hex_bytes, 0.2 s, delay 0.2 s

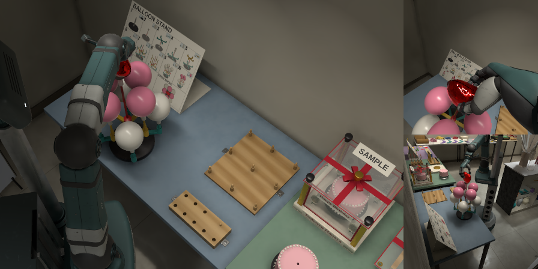R -260 1128 1092, -35 92 17, 55 5 84, 47, tips 15 12 124, 21 73 125, 4 74 125. Base. Camera 1597, 1 82 58, 100 -1 0

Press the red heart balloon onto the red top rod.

7F1805833800800800AA3800800800800800800800800800800800800
